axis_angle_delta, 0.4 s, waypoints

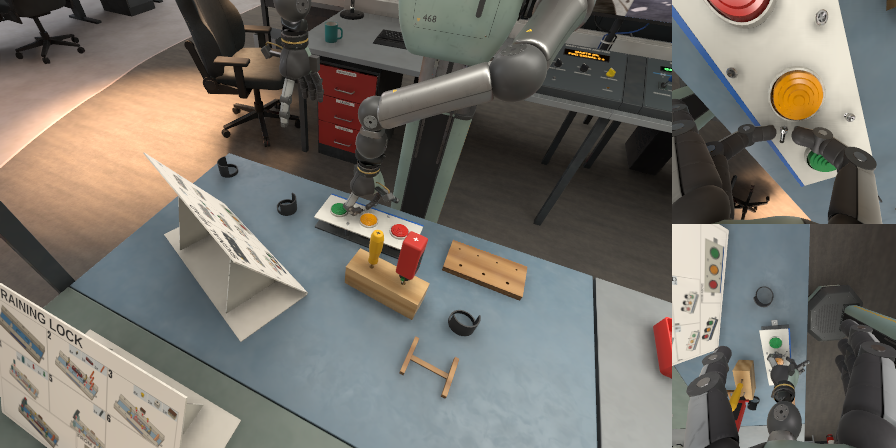R 444 -276 317, 0 1 -100, -100 -1 0, 126, tips 0 -73 145, 23 71 147, 0 71 147, -23 71 147. L 458 -72 50, 0 -1 -100, 85 -53 0, 15, tips 0 17 129, 23 -102 129, 0 -16 131, -23 -99 132. Base. Camera 1144 155 759, -62 -28 -73, -44 90 2

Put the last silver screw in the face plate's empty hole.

right position: 0.0 0.0 0.0; rotation: -0.98 0.03 -0.19 0.1; thumb: 0.0 0.0 0.0; index: 0.0 0.0 0.0; middle: 0.0 0.0 0.0; ring: 0.0 0.0 0.0
left position: -0.1 0.0 -0.5; rotation: -0.15 -0.46 0.87 0.1; thumb: 0.0 0.0 0.1; index: 0.0 0.0 0.0; middle: 0.0 0.0 0.0; ring: 0.0 -0.4 -0.4
base: 0.0 0.0 0.0
